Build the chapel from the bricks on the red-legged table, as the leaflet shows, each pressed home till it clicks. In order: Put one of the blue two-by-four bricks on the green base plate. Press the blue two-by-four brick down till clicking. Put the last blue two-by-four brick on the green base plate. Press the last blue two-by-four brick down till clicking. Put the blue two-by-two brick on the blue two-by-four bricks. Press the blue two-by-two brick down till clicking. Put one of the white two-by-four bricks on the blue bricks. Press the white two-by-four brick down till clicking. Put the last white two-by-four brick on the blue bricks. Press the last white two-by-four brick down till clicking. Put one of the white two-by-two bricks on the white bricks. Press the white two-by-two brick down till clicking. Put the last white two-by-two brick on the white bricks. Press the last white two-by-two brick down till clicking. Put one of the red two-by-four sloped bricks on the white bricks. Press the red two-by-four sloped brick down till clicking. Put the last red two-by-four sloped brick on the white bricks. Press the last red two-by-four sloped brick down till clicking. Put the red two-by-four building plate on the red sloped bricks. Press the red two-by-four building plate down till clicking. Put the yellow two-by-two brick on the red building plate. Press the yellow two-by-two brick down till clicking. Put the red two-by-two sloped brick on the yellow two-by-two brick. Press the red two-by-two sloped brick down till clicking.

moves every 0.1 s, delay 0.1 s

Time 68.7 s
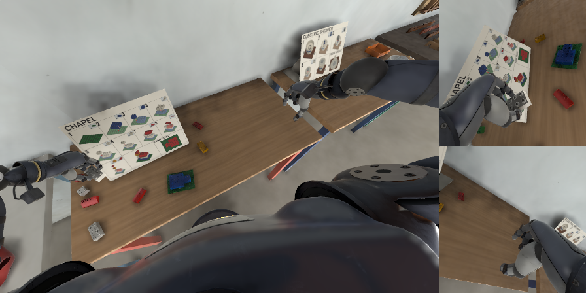C560 R560597344500600500470499596039t515510625i515584626m506543574r490541566l479539560e628527270 L385628296499600500451500413014t515473624i516432625m506455563r490458556l478458551e381601201 E483560

L551510505500519499500e506511514
L550513505500519500500e508513517
L550516505500519500500e509514518
L547520505500518499500
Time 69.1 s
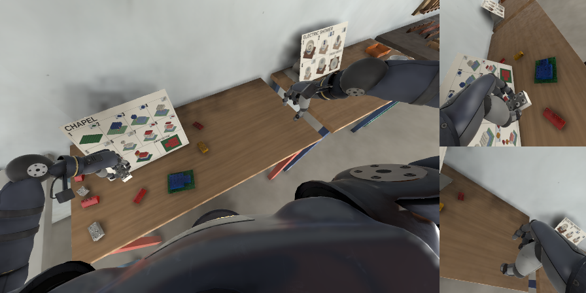C560 R560597344500600501470499596039t515510625i515584626m506543574r490541566l479539560e628527270 L407633299499600500428499431014t515473624i516432625m506455563r490458556l478458551e383605207 E483560

L546523504500518499500
L544526504500519499500
L542528503500519499500
L539531502501518500500
